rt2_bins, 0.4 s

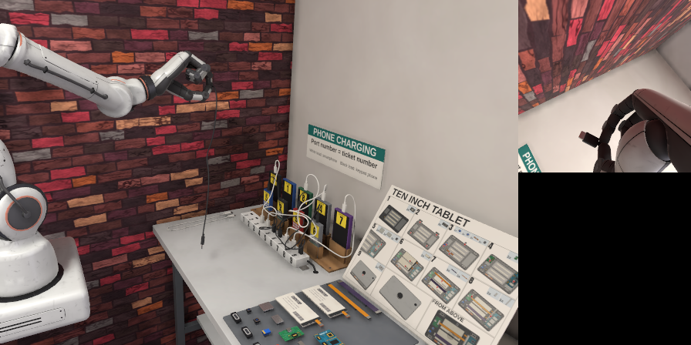R 606 191 511, 93 -10 -36, 38 39 84, 0, tips 24 57 155, 29 75 156, 9 64 89, -15 61 80, -31 59 73. Base. Camera 134 -944 662, 46 83 -32, 88 -48 3

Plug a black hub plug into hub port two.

0 131 123 138 42 101 144 255 128 128 128 128 128 128 128 128 128 128 128 128 128 128 128 128 128 128
